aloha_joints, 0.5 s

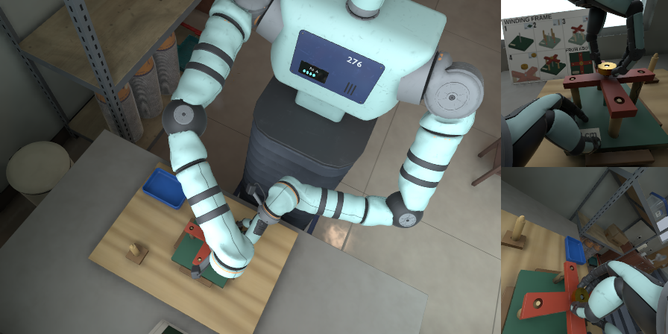R joints 76 15 -85 56 139 -137 -120, 450 -90 142, 1 0 -100, -67 -75 -1, 21, tips 12 22 104, 18 54 105, 3 56 105. L joints 30 19 -68 97 15 -75 140, 391 -48 63, 11 -58 -81, -93 -34 12, 18, tips 13 -18 104, 13 -61 105, 5 -37 62. Torso joints 338. Base. Camera 677 43 1041, -45 -14 -88, -46 88 10
[0.529, 0.339, -1.194, 1.699, 0.261, -1.308, 2.439, 0.22, 0.013, -0.018, 0.104, 0.013, -0.061, 0.105, 0.005, -0.037, 0.062, 1.319, 0.264, -1.480, 0.979, 2.421, -2.383, -2.093, 0.25, 0.012, 0.022, 0.104, 0.018, 0.054, 0.105, 0.003, 0.056, 0.105, 0.338, 0.000, 0.000, 0.000]

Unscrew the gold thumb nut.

[0.528, 0.338, -1.195, 1.691, 0.267, -1.303, 2.438, 0.24, 0.013, -0.018, 0.104, 0.011, -0.064, 0.106, 0.004, -0.037, 0.062, 1.141, 0.392, -1.361, 1.517, 1.775, -2.503, -2.774, 0.25, 0.012, 0.021, 0.104, 0.018, 0.055, 0.105, 0.003, 0.057, 0.105, 0.338, 0.000, 0.000, 0.000]
